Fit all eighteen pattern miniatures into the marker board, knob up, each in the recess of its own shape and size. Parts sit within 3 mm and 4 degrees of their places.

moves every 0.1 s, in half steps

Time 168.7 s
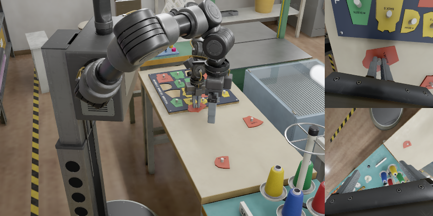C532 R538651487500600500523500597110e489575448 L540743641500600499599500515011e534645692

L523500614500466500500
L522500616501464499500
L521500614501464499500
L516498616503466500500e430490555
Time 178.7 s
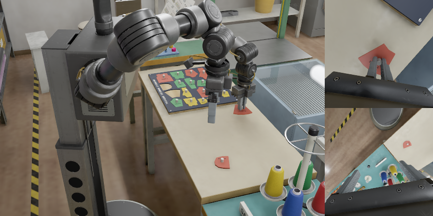C532 R538651487500600500523500597110e489576448 L593743633500600500587500549012e549645664

L460500528500540500500
L460500528500540500500
L461498526500542500500
L461500526500542500500e487482537
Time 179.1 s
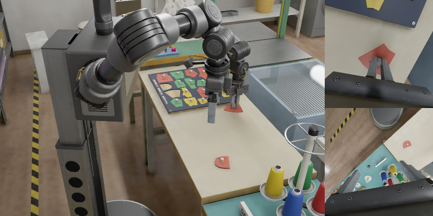C532 R538651487500600500523500597110e489576448 L585743639500600500597500522012e546642673

L462500528501540501500
L462498528500540500500
L460500528499540501500
L460500528499540501500
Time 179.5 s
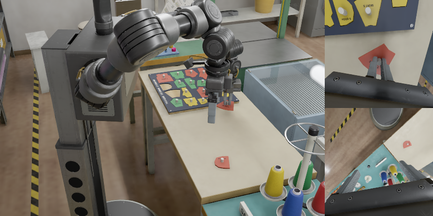C532 R538651487500600500523500597110e489576448 L577743644500600500600500494012e542639680

L461500526500540500500
L461498526500540500500
L460498528500540500500e474500539
L460498528500540500500e471508542
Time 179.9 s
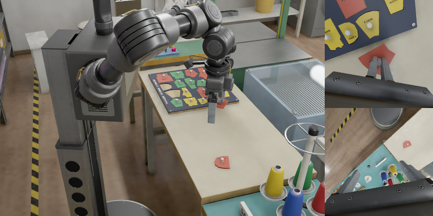C532 R538651487500600500523500597110e489576448 L570743650500600500594500467012e538638687

L460500528500540500500e472502537
L461500529500542500500e472500534
L461502526500542500500e471508536
L461500526500540500500e468510539
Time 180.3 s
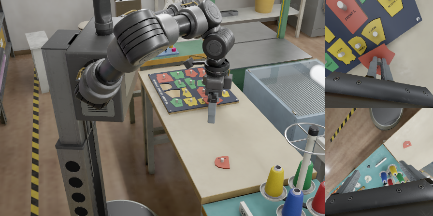C532 R538651487500600500522500597110e489576448 L562743655500600500581500442012e532639695

L461498526500540500500
L460500528501540501500
L460500528501540501500
L461500526500540500500
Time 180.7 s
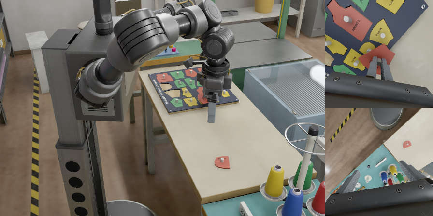C532 R538651487500600500523500597110e489576448 L554743661500600500562500421012e526639701

Re499500499 L461498526500542500500e460512536
L460498528500542500500
L461500529500540500500
L462500528500540500500
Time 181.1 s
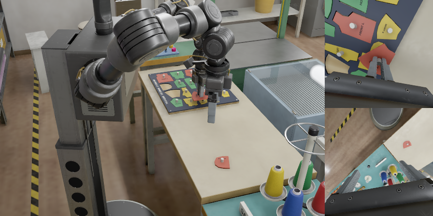C532 R538651487500600500523500597110e489576448 L546743666500600500537500407012e518641708

L461500526500540500500
L461500526500540500500
L460500528500540500500
L460498528500542500500
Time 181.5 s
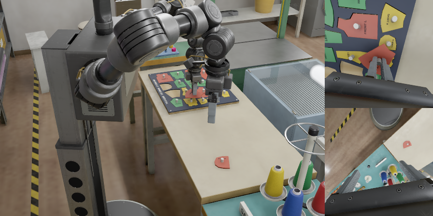C532 R538651487500600500523500597110e489576448 L539743671500600500514500401012e510641714

L460500528499542501500
L461500526499540501500
L461500526500540500500
L461498526500542500500
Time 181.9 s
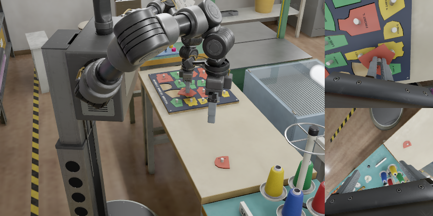C532 R538651487500600500523500597110e489576448 L530743677500600500481500402012e501642719

L460498528500540500500
L460500528500540500500
L460500528500540500500
L460502528501542501500
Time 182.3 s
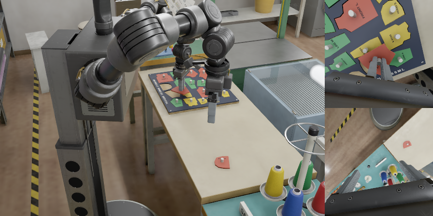C532 R538651487500600500523500597110e489576448 L523743682500600500455500411012e491643723

L461502526500540500500
L464506523500538500500
L469508520500532500500
L475514517500526500500
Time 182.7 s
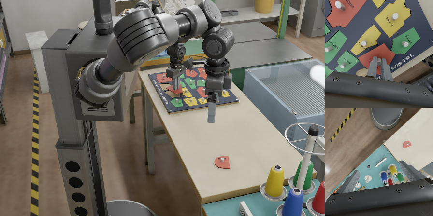C532 R538651487500600500523500597110e489576448 L516744687500600500436500423012e482644726

L480516515500520500500
L489518509500514500500
L494516506
L499512501
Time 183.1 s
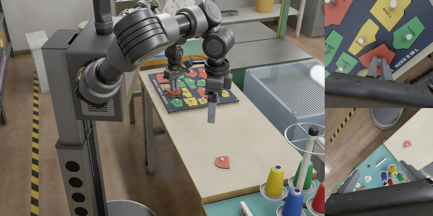C532 R538651487500600500523500597110e489576448 L514748689500600500428500430012e479644726

hold
L499502499
hold
hold
L500498500500502500500
